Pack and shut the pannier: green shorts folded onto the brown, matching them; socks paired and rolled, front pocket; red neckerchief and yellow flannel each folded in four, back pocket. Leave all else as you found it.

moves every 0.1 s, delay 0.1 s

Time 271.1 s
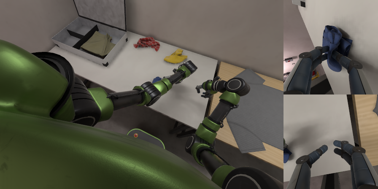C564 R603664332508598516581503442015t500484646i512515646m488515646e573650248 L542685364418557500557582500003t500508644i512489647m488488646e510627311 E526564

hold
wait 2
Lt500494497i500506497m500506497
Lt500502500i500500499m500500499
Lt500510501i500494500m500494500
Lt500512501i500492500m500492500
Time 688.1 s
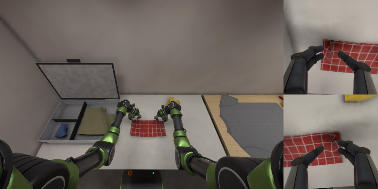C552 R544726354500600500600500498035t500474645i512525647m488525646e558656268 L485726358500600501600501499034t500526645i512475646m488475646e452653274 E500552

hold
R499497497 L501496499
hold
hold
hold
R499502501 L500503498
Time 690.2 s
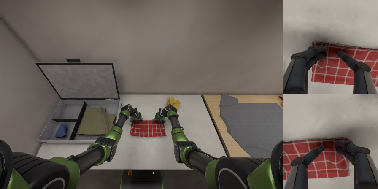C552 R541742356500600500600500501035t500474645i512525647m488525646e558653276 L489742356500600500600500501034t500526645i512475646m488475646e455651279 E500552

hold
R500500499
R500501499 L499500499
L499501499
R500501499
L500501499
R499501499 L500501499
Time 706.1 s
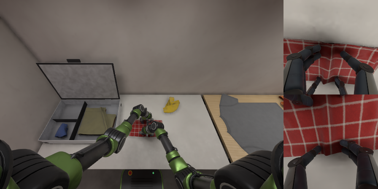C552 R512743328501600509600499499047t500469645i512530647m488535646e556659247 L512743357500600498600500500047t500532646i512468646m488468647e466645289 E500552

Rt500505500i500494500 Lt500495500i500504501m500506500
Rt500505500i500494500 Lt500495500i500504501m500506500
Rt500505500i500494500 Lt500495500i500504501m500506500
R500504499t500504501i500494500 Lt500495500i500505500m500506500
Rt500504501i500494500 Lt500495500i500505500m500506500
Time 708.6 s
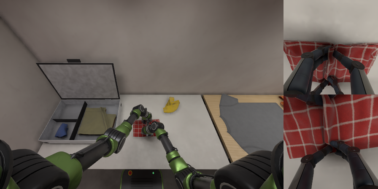C552 R512743329500600509600500499000t500497643i512507647m488515643e556659247 L512744357500600498600500500001t500511644i512495645m488492646e466645289 E500552

Lm500519490
R501503498 L499503498
L499504498t500477487i500518491
hold
R500504498
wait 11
R501500498 L499500498
R501496498 L499496498
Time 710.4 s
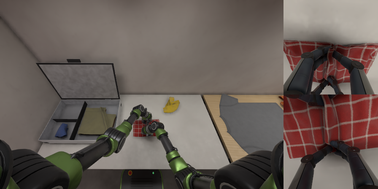C552 R512743329500600509600500499000t500497643i512507647m488515642e556659247 L512744357500600498600500500000t500510643i512495645m488494645e466645289 E500552

R501490498 L499490498
R500484498t500522486i500474487m500494498 L499483499
R499478497 L499477499
R499476497 L499474498
R500475497501500500500 L499473498501500500500
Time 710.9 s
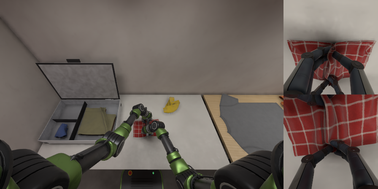C552 R512737327500600509600500499000t500498643i512507647m488514642e557659243 L512737356500600498600500500000t500510643i512495645m488494645e464648283 E500552

R500474498 L499473499
R500474499 L500474500501500500500
R500474499501500500500 L500474500
R500474499 L500474499501500500500
R500474499502500500500 L500473499
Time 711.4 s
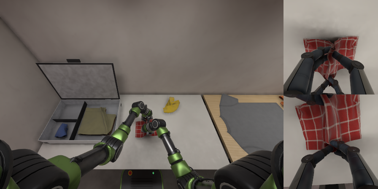C552 R512728327500599510600500499000t500498642i512507647m488514642e558659241 L512728356500600499600500500000t500510643i512495645m488494645e462650279 E500552

R500473499 L499473499
R499473498 L499474499501499500500
R500473498501500500500 L499474499
R500474499502500500500 L500474499502500500500
R500474498 L500473499
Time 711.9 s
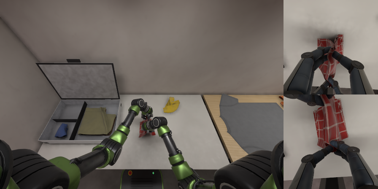C552 R512716327499599512600501499000t500498642i512507647m488514643e559659239 L512716356500600501600500501000t500510643i512495645m488494645e461652276 E500552

R500475499 L500474499
R499476498501500499500 L500476499501500500500
R500478499 L500478499
R499482499501500500500 L499482499501500500500
R500487499501500500500 L499486499
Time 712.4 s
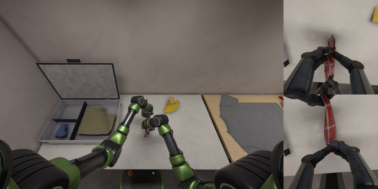C552 R512706327500599514600500499000t500498642i512507647m488514643e559659238 L512706356500600503600500500000t500510643i512495645m488494645e460652275 E500552

L499492499501500500500
R500496498
hold
hold
hold
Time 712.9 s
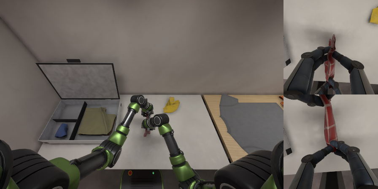C552 R512704327500599515600500499000t500498642i512507647m488514643e559659238 L512705356500600503600500500000t500510643i512495645m488494645e460652274 E500552

L500499500
hold
hold
Ri500473486
hold
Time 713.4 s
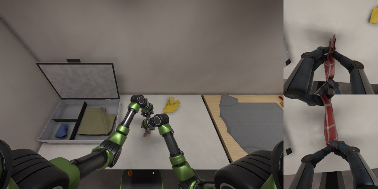C552 R512704327500599515600500499000t500498642i512507647m488514643e559659238 L512705356500600503600500500000t500510643i512495645m488494645e460652274 E500552

Rt500522486
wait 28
R494496501501500501500 L494496500501500500500
R487492502501500502500 L488492502
R478486505502500504500 L478486504502499500500
R471482506502501505500 L471482506503499499500
R466478507503501506500 L465478507504498499500
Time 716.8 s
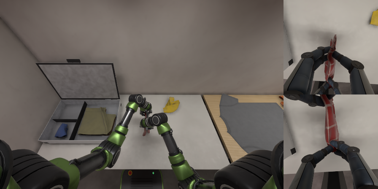C552 R507701329497599516600504499000t500498643i512507647m488514643e558659240 L506701357500600505600499501000t500510643i512495645m488494645e458653273 E500552

R462476508503501506500 L462476508505499499500
R461475508503500507500 L460474509505498499500
R460475509503500507500 L459474509505499499500
R460475509503501507500 L459474509504498499500
R460475509503501507500 L460475509504499499500
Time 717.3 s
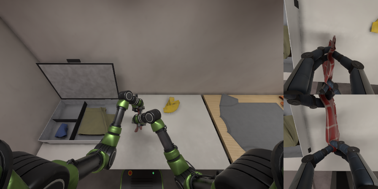C552 R492692332489597520599512499000t500498643i512507647m488514643e556659246 L492692361502599512600497503000t500510643i512495645m488494645e454654271 E500552

R463476508503501507500 L463476509504499500500
R467478507503500506500 L467478507504499500500
R474483505502500505500 L474482506503499500500
R481487503502500504500 L481487504
R489492501 L489492502501499500500
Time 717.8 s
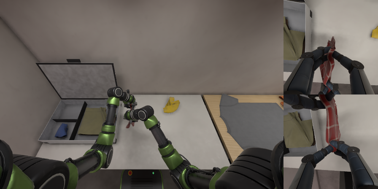C552 R478684336481595523598520498000t500498643i512507647m488514643e552658252 L478683364503599517600496504000t500510643i512495645m488494645e450654272 E500552

hold
R499498499500500501500
hold
hold
hold
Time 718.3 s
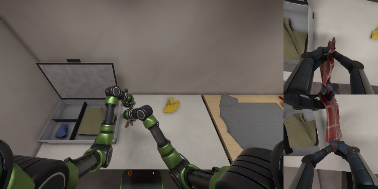C552 R476682336479595524598522498000t500498643i512507647m488514643e551658253 L476682365503598517600496505000t500510643i512495645m488494645e450654272 E500552

B500501500
B501506500
B503515500
B504524500
B505531500
B507538499
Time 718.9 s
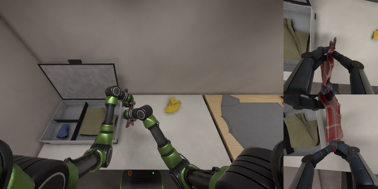C552 R475682336479595524597522498000t500498643i512507647m488514643e547658254 L475682365502598517600497505000t500510643i512495645m488494645e446654273 E500552

B509545499
B509552499
B510557500
B511561500
B512564500
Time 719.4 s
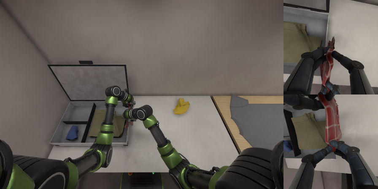C552 R476682336479595524598522498000t500498643i512507647m488514643e550658253 L476682365503598517600496505000t500510643i512495645m488494645e449654272 E500552

B512567499
B512569499
B512569499
B512569500
B512567500
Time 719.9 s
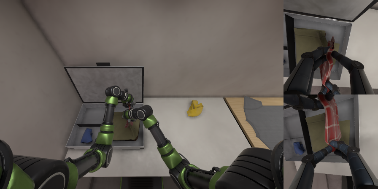C552 R476682336479595524598522498000t500498643i512507647m488514643e551658253 L476682365503598517600496505000t500510643i512495645m488494645e450654272 E500552

B511564499
B511560499
B510556499
B509551500
L502499499 B507545500
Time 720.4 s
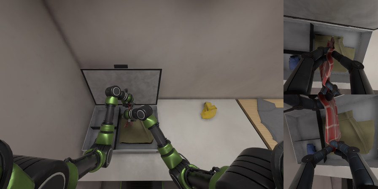C552 R477682336479595524598522498000t500498643i512507647m488514643e552658253 L477682365503598517600496505000t500510643i512495645m488494645e450654272 E500552

B507538500
B505530499
B504522500
B502514500
hold
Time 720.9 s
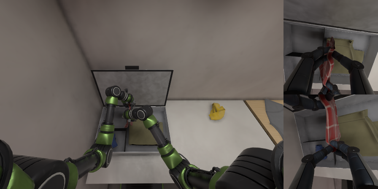C552 R477682336480595524598522498000t500498643i512507647m488514643e552658253 L477682364503598517600496505000t500510643i512495645m488494645e451654272 E500552

hold
hold
B500500500
hold
hold
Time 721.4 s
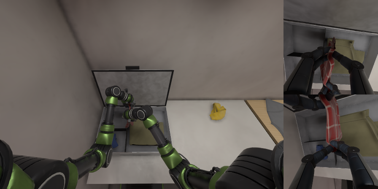C552 R476682336479595524598522498000t500498643i512507647m488514643e550658253 L476682365503598517600496505000t500510643i512495645m488494645e449654272 E500552

hold
hold
hold
hold
hold
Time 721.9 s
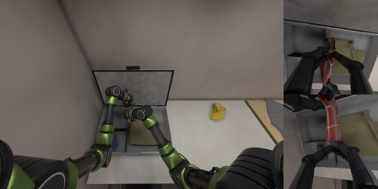C552 R476682336479595524598522498000t500498643i512507647m488514643e551658253 L476682365503598517600496505000t500510643i512495645m488494645e450654272 E500552

hold
hold
hold
hold
hold
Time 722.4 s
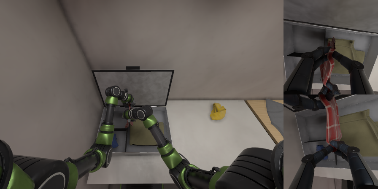C552 R476682336479595524598522498000t500498643i512507647m488514643e551658253 L476682365503598517600496505000t500510643i512495645m488494645e450654272 E500552

R496499501500500501500 L495499501
R490499503499500502500 L489499503500500501500
R482500506499499504500 L481500506500499502500
R475501508498499505500 L475501508499499503500
R471501510498499507500 L470501510499498503500
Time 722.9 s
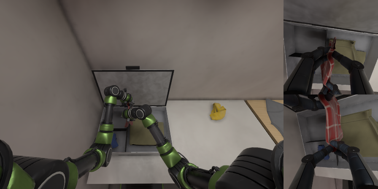C552 R473682338477595523597524498000t500498643i512507647m488515643e549658256 L472682366502599517600497505000t500510643i512495645m488494645e448654274 E500552

R468502510498499507500 L468502511499498503500
R467502510498499508500 L467502510499498503500
R467503510498499508500 L467503509499499503500
R468504509498499508500 L467504509499499504500
R469505508498499508500 L467504509500498504500
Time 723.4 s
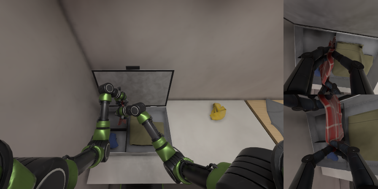C552 R461683341468593520594533499000t500498643i512507647m488515643e544656261 L460683370498599515600501508000t500510643i512495645m488494645e446652277 E500552

R469505507498499508500 L467505507500498504500
R469505506497499509500 L468506506499498504500
R469506505498499509500 L469506505499499504500
R469507504498500509500 L469506505500499505500
R468509503499500509500 L468508504500499507500
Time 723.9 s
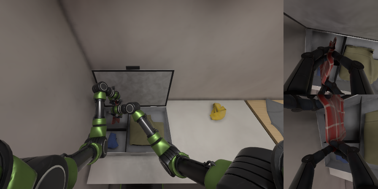C552 R447686345458589516590543498000t500499642i512507647m488515643e539654267 L446686373492599514599506510000t500510643i512495645m488494645e443651280 E500552

R467511502499500509500 L467511503501499509500
R467514502500500509500 L467513502501499510500
R467516502500500510500 L467516502501499510500
R469519501500500510500 L469518502501499510500
R471521501500500510500 L472520502501500510500
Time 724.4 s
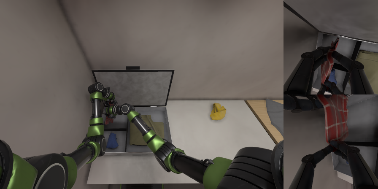C552 R433691346447583514584554498000t500499642i512507647m488515643e534651272 L432691375481597514598517511000t500510643i512495645m488494645e440650281 E500552

R476523500500500509500 L476521501501500510500
R480523499501500509500 L480523500501500510500
R486524498 L485524499502500508500
R490524498 L490524499
R494521498 L494520498502500503500
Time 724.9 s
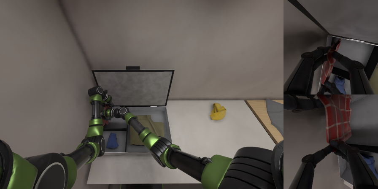C552 R422701347437576514577564498000t500499642i512507647m488515643e527647277 L421701375468593515594531512000t500509643i512495645m488494645e440651279 E500552

R497516499 L497516499
R499510499 L499509499
Rm500493498 L500504499
hold
hold
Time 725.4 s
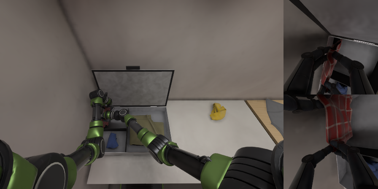C552 R421706347436576515576565498000t500499642i512507647m488515643e525646279 L420706375466593517594532512000t500509643i512495645m488494645e440651279 E500552

R501499498
hold
hold
hold
R502499498 L502498500
hold
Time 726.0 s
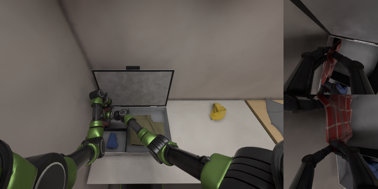C552 R420707347436576515576565498000t500499642i512507647m488515643e525646279 L420707375466593517594532512000t500509643i512495645m488494645e440651279 E500552

hold
hold
hold
R497500498 L497500499500500502500
R493502497499500501500 L494502499500500503500
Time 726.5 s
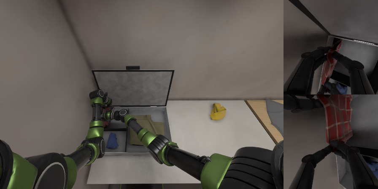C552 R421707347436576515576565498000t500499642i512507647m488515643e525646278 L420706375466592517594533512000t500509643i512495645m488494645e440651279 E500552

R490505497 L491506499500500505500
R491508497 L492509498501500506500
R496512498 L497513498
R504515498500500499500 L504515499502501501500
R510516498500500497500 L510516499502502497500
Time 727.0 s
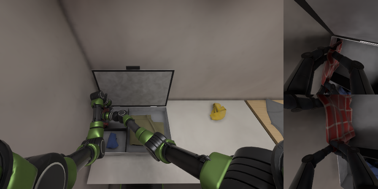C552 R418711346436575514576565498000t500499642i512507647m488515643e521643281 L417711375461590517592538512000t500509643i512495645m488494645e440652278 E500552

R515514498500501495500 L514515499502502495500
R517513498500501494500 L517513499501503493500
R519511498501502493500 L519512499501503492500
R519511498501501493500 L519511499501503492500
R520512498500501493500 L519511499501502492500
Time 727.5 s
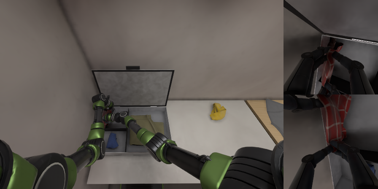C552 R424717346442580516581559497000t500499642i512507647m488515643e524645280 L424717375470593520595529509000t500509643i512495645m488494645e441652277 E500552

R519512499500501493500 L519512500501502493500
R519512499500500492500 L519512500501502493500
R519512499500500492500 L518512500502502493500
R519512499500500492500 L518512500502502493500
R519512499500500492500 L518512500502502493500
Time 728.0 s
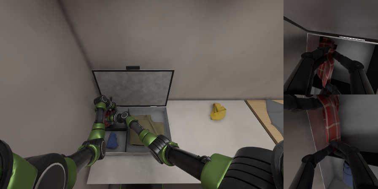C552 R431722346451586516587550496000t500499642i512507647m488515643e526646278 L431722375479595522598520507000t500509643i512495645m488494645e441652277 E500552

R519512499500500492500 L518513500502502494500
R518513499500500492500 L518513500501502494500
R518514499501499493500 L518513500502502493500
R518514499501499493500 L517513500502502493500
R518514498501499493500 L517514499502502493500
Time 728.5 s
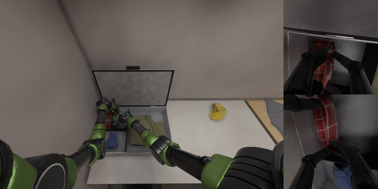C552 R438727347459590516591542497000t500499642i512507647m488515643e528647278 L437727376488596524599511505000t500509643i512495645m488494645e441652278 E500552

R518514498501499493500 L517514499502501493500
R517514498501499493500 L517514499502501494500
R516513499501499494500 L515513500502501494500
R515512499501499495500 L513511500501502495500
R512509499501499496500 L510508500501501495500
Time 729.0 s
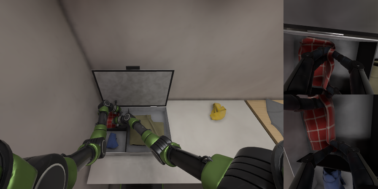C552 R445733347468593517595533499000t500499642i512507648m488514643e529647278 L445734376498596527600502503000t500509643i512495645m488494645e441651279 E500552

R509507499501499497500 L508506500501501497500
hold
R503501498
hold
hold
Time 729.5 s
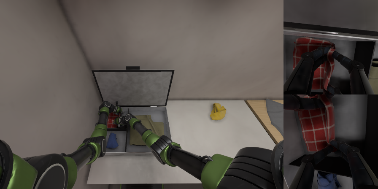C552 R447735347470594518595530500000t500499642i512507648m488514643e529647278 L446736376501596528600499502000t500509643i512495645m488494645e441651280 E500552

hold
Rt500521487i500475488 Lt500478488m500517491
Rt500513492i500481491m500496499 Lt500485492i500511494m500510494
Rt500495500i500498497m500501502 Lt500499499i500497499m500497499
Rt500483503i500510499m500504504 Lt500509502i500487501m500488501
R501499499t500481503i500512499m500505503 L501499499t500512503i500486502m500487502
Rt500485502i500512500 Lt500511503m500489502
Rt500494500i500505500m500501500 Lt500505501i500495501m500495501
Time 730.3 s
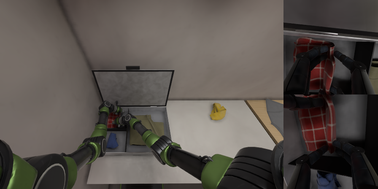C552 R447736347470594518595530500021t500480645i512518646m488519647e529647278 L446735376501596528600499502020t500520645i512482646m488482646e441651280 E500552

Rt500499500 Lt500501500i500499500m500499500
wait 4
R502496499 L502496499
R503493498 L503493498
R505488498 L505488497
R507485497 L506485497
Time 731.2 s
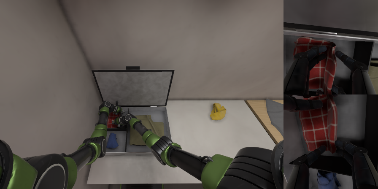C552 R447734347470594518595530500023t500479645i512519646m488519647e530648277 L447735376501596528600499502023t500521645i512481646m488481646e442651280 E500552

R510483497 L509482497
R511481496 L510481497
R510481496 L510481496
R509480496 L508480496
R507480496 L505480496
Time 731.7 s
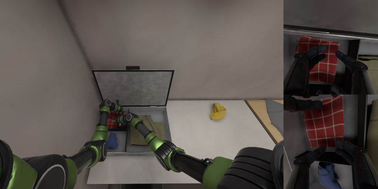C552 R451727346470594518595530500023t500479645i512519646m488519646e534651272 L450728375500596528600499502023t500521645i512481646m488481646e443653276 E500552

R506479495 L504479496
R505479494 L503479496
R504479494 L503478496
R503480494 L502480496
R502482495 L501482495
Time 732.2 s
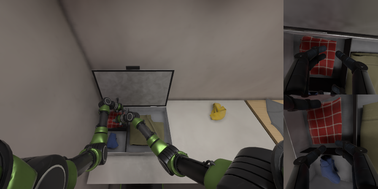C552 R453718344470594518595530500023t500479645i512519646m488519646e539654267 L451718373501596528600499502023t500521645i512481646m488481646e444654272 E500552

R502485496 L501486496
R501489496 L501489497
R501493497 L501493498
hold
hold
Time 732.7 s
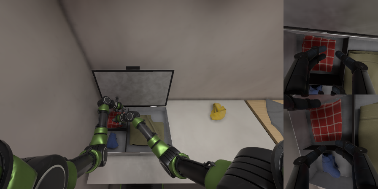C552 R453714343470594518595530500023t500479645i512519646m488519646e540654266 L451714373501596528600499502023t500521645i512481646m488481646e444654271 E500552

hold
R505491496501500499500t500496500i500504500m500504500 L502492496t500503500i500496500m500496500
R511483493501500498500 L505483492
R519472488502500497500t500497500 L508472487499500500500t500503500
R526465485502501496500 L511464483
R532460484502501495500 L514460481
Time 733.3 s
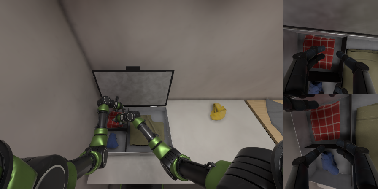C552 R457709341473594519596528500030t500476645i512523646m488522647e544656261 L453709370501596527600499502029t500524646i512477647m488477646e445655268 E500552

R536460486502501494500 L516459482499500501500
R539464490502500494500 L516463484
R541468495502500494500 L517468488
R543472499501500494500 L517473490499500500500
R545475502500500494500 L518476491
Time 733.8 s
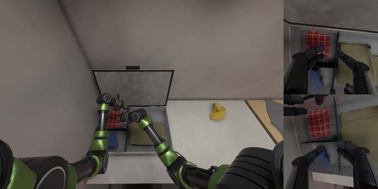C552 R472694337480595523598521501030t500476645i512523646m488523647e550658255 L459694364500596527600500502030t500524646i512477647m488477646e446656264 E500552

R547477504500500495500 L519477491
R548478505500500495500 L519477492499500500500
R549479507500500495500 L520478493
R550479510501500494500 L520479493
R552481513501500494500 L521482494
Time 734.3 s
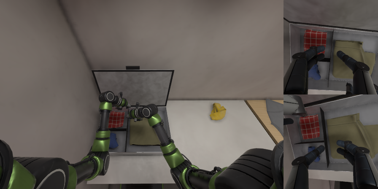C552 R491684340486596523599514501030t500476645i512523646m488523647e553658253 L466685361500597525600500502030t500524646i512477647m488477646e448656264 E500552

R553483515501500494500 L521483494
R554484518500499494500 L522485495
R556486520500499495500 L522486495
R558488524500500495500 L523488496499500500500
R559490526500500495500 L523489497
